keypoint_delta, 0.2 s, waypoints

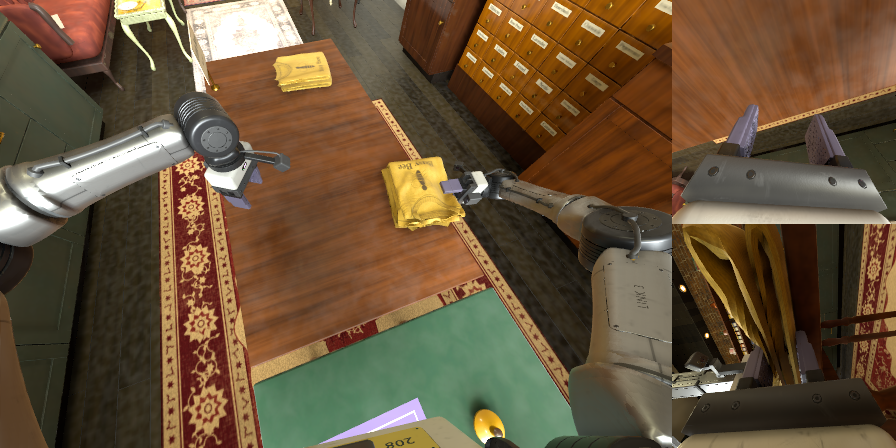R 316 552 378, -99 0 -13, 0 100 0, 29. L -200 419 289, 0 100 0, -22 0 -98, 60. Base. Head -10 64. Camera 569, 0 90 44, 100 0 0

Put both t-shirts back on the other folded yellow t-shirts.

R500495500500531500500473500 B500500500 E499500
